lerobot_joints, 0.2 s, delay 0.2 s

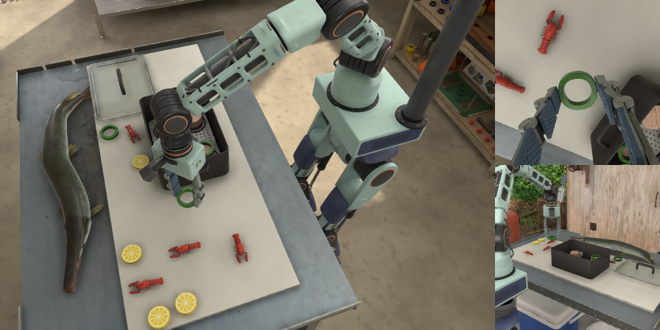R joints -37 40 -30 85 22 61 -41, 566 165 138, 1 0 -100, 68 -73 0, 51. Torso joints 428. Base. Camera 608 697 957, -21 -56 -81, -94 33 1
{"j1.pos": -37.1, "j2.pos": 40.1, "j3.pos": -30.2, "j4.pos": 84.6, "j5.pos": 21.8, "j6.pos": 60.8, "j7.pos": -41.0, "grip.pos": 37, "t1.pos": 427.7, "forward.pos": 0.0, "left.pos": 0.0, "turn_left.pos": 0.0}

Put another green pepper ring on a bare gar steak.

{"j1.pos": -30.3, "j2.pos": 36.2, "j3.pos": -33.0, "j4.pos": 87.3, "j5.pos": 21.1, "j6.pos": 62.9, "j7.pos": -46.3, "grip.pos": 37, "t1.pos": 428.6, "forward.pos": -0.1, "left.pos": -0.1, "turn_left.pos": 0.0}
